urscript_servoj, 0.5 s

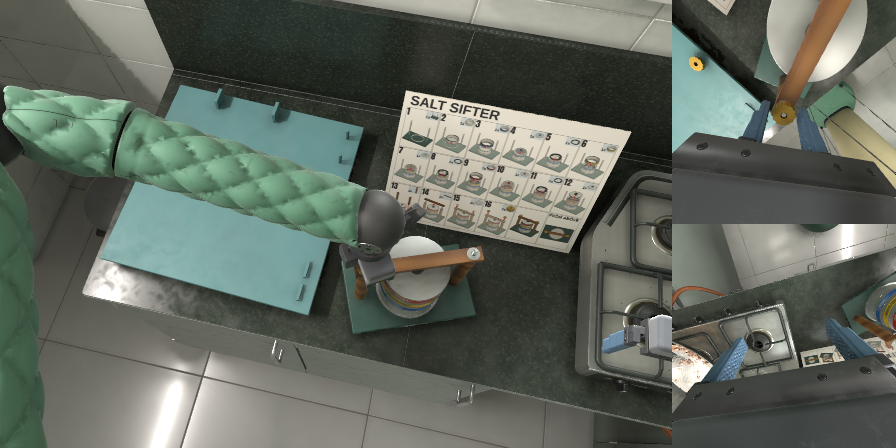R joints 102 82 -102 131 -89 89 -131, 548 -424 304, 0 0 -100, 0 100 0, 110. L joints 100 31 -111 120 88 -71 -149, 613 16 211, 1 0 -100, -84 -54 0, 39. Torso joints 803. Camera 333 3 1088, 37 9 -93, 24 -97 0
servoj([1.7820, 1.4267, -1.7834, 2.2858, -1.5563, 1.5472, -2.2853]) # right
rq_move(0) # right
servoj([1.7421, 0.5420, -1.9449, 2.0989, 1.5413, -1.2476, -2.6061]) # left
rq_move(165) # left
set_torso([0.803])

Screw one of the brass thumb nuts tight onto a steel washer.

servoj([1.7778, 1.4268, -1.7867, 2.2864, -1.5621, 1.5418, -2.2848]) # right
servoj([1.7288, 0.5411, -1.9377, 2.0945, 1.5384, -1.2592, -1.5388]) # left
set_torso([0.806])
